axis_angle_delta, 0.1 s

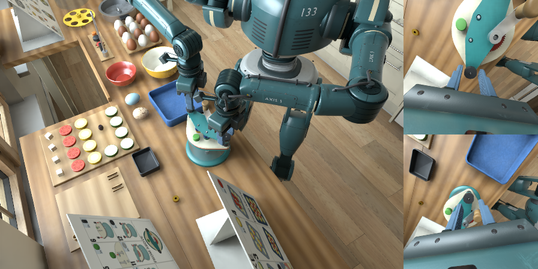R 345 -199 181, 0 1 -100, -100 -9 0, 36. L 415 -61 150, -1 0 -100, -96 29 1, 36. Base. Camera 921 92 869, -54 -25 -80, -38 92 -3

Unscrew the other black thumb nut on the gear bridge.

right position: 0.3 -0.7 -2.5; rotation: -0.84 -0.50 -0.21 0.2
left position: 0.1 0.0 0.1; rotation: -0.54 -0.58 0.60 0.1
